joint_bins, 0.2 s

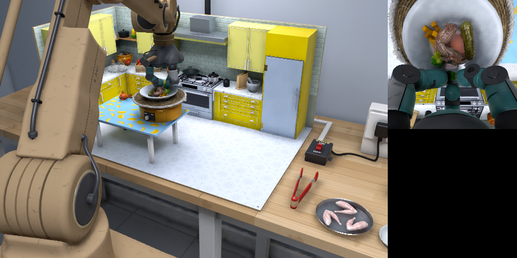R joints -20 44 113 0 90 -41, 653 222 200, 0 0 -100, 49 87 0, 16, tips 0 -19 109, 16 9 111, -16 9 110. Torso joints 93. Camera -233 -393 615, 76 45 -47, 50 -87 -2

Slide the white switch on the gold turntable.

128 128 128 128 128 128 45 128 128 128 128 128 128 128 128 128 128
